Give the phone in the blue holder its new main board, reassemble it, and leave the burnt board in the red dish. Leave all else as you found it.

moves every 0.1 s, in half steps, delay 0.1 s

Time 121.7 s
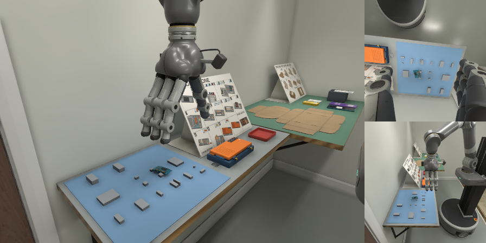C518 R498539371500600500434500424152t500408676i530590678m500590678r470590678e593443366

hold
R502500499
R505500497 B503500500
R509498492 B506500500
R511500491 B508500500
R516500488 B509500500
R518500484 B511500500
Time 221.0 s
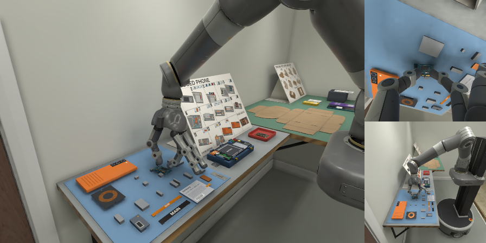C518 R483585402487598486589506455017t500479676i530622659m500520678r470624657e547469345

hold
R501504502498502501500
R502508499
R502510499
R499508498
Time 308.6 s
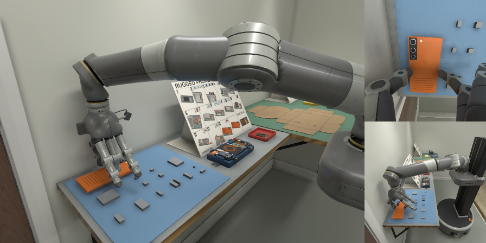C518 R439583394500600500571500430060t500457676i530622659m500541678r470621660e527504350

R500508500r500503497
R500506500
R500504500
Rr500503497
hold
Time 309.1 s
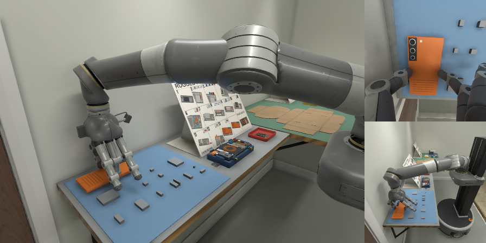C518 R439585394500600500571500430060t500457676i530622659m500541678r470619662e526505349

Rr500503497
Rr500503497
Rt500504500i500502498m500496500r500506494
Rt500505500m500495500
hold
Rt500505500m500495500
Rt500505500m500495500
Rt500501500m500499500
Rt500504499i500502498m500494499r500504496
Rt500506498i500497502m500490498r500499500
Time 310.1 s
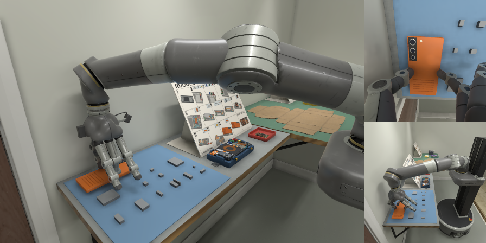C518 R439585394500600500571500430054t500461676i530621660m500538678r470619662e526505349

Ri500493505r500496503
Rt500506499i500492506r500495504
Ri500495503r500496503
Ri500499501r500498502
hold
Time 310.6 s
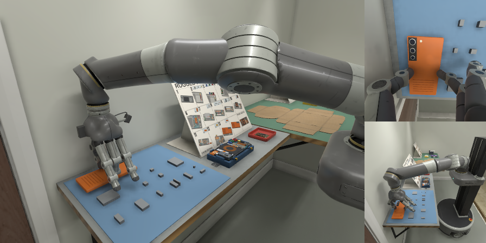C518 R439585394500600500571500430054t500460676i530607671m500538678r470611669e526505350

Ri500502499r500498501
R500496500
R503488501
R510474501
R524464501
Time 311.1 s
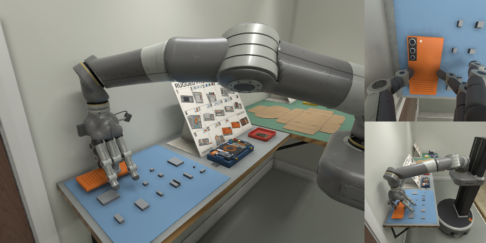C518 R439584394500600500571500430054t500460676i530608670m500538678r470604673e527504349

R552464503
R579472505
R599482506
R607492508
R610498509
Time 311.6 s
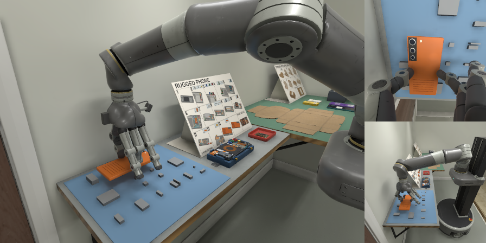C518 R458576395499600500571501430054t500460676i530608670m500538678r470603673e535490338

R611498508
R611498508
R611498508
R608498510
R608498514
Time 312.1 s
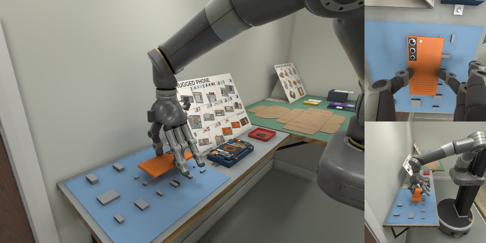C518 R489576397499600500571501430054t500460676i530608670m500538678r470603673e549474328

R607498523
R604500534
R598500547
R595500556
R591500566
